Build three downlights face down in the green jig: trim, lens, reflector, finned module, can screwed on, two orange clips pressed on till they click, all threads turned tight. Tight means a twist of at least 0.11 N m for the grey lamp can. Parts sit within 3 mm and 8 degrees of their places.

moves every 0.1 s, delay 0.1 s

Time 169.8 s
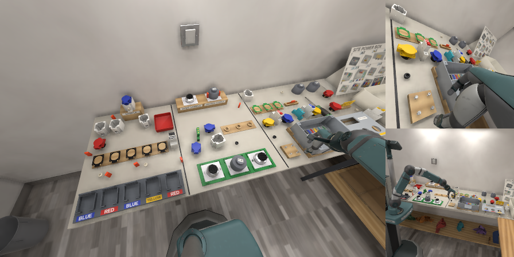C556 R633631316500600500562500579031t515515625i515579626m506544574e569542228 E576555

B517500502
B524500502
B531500503
B537500504
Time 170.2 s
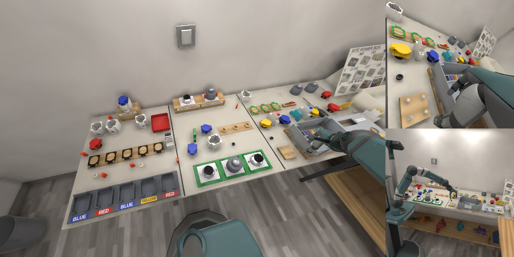C556 R633631316500600500562500579031t515515625i515579626m506544574e568542227 E576555

B543500505
B549500505
B554500506
B559500507
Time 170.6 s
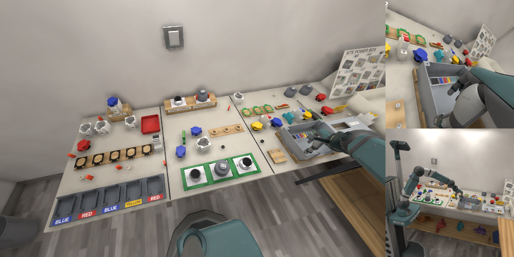C556 R633631316500600500562500579031t515515625i515579626m506544574e566542227 E576555

B563500508
B568501508
B571501509
B573501508
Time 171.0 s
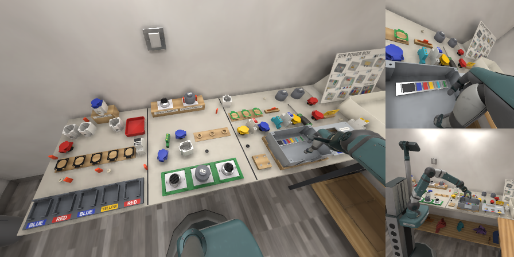C556 R633631316500600500562500579031t515515625i515579626m506544574e565542226 E576555

B575500507
B576500508
B577501509
B578501510
